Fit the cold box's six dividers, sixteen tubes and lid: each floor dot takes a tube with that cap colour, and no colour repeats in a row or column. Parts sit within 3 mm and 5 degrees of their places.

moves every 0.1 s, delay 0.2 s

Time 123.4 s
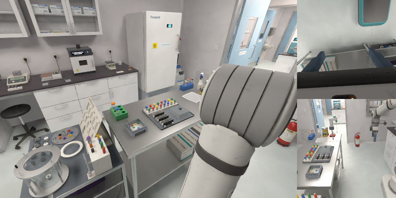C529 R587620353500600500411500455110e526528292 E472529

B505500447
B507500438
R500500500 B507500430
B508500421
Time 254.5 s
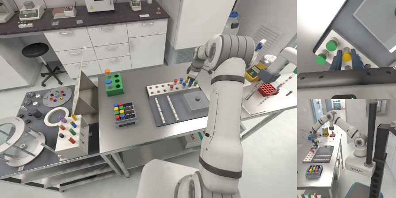C551 R567667412501600500446500416021e551558334 E513551

R498471499
R488465495
R475463489
R460473482
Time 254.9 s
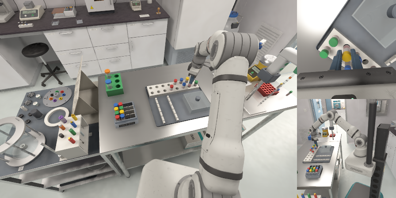C551 R567659412501600500446500416021e551555332 E513551

R451487478
R446496476
R445497476500499501500
R445497476
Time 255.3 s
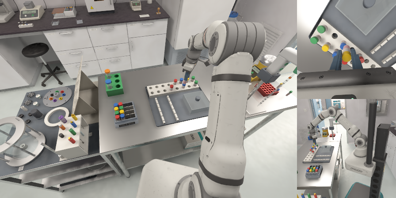C551 R550648405501600500446501416021e541543322 E513551

R446498476
R445498476
R445498476
R445497475
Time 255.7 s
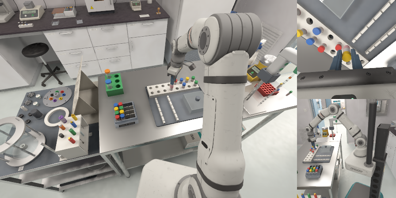C551 R527647395501600500447501415021e531538316 E513551

R445497475499499500500
R445497476
R446498476
R446498476
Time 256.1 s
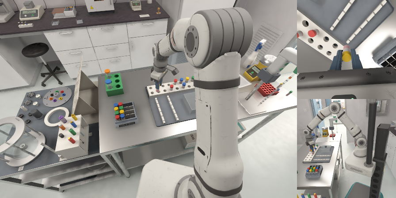C551 R507646387501600500447501415021e523535311 E513551

R446497476
R445497476
R447497477
R454498480499499501500
